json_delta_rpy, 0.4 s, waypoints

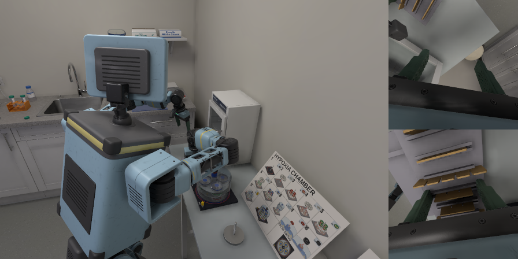R 474 -9 49, -1 0 -100, 84 -55 -1, 80. L 555 154 220, 19 -4 -98, 7 100 -3, 84. Base. Camera -279 -670 850, 66 58 -49, 67 -74 2

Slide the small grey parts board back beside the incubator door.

{"right": {"position": {"x": 41.5, "y": -17.4, "z": -11.9}, "rotation": {"roll": 0.3, "pitch": -0.7, "yaw": 0.0}, "grip": 0.63}, "left": {"position": {"x": -5.4, "y": 65.8, "z": -29.9}, "rotation": {"roll": 0.8, "pitch": 9.4, "yaw": 15.0}, "grip": 0.84}, "base": {"forward": 0.1, "left": -0.1, "turn_left": 0.0}}
